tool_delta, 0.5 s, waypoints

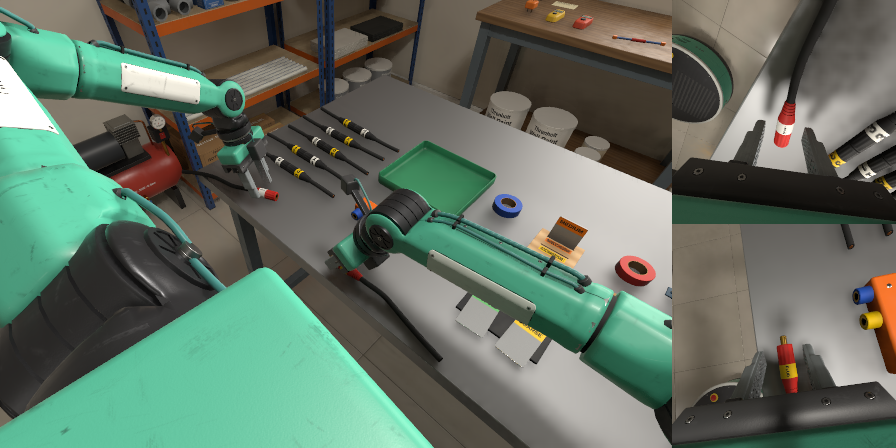R 11 551 433, -37 85 38, 71 0 70, 46. L -173 555 637, 24 97 -9, 35 1 94, 46. Camera 1450, 0 73 68, 100 0 0

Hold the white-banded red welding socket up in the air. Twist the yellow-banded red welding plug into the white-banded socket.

R490499517 L505499519500500500500
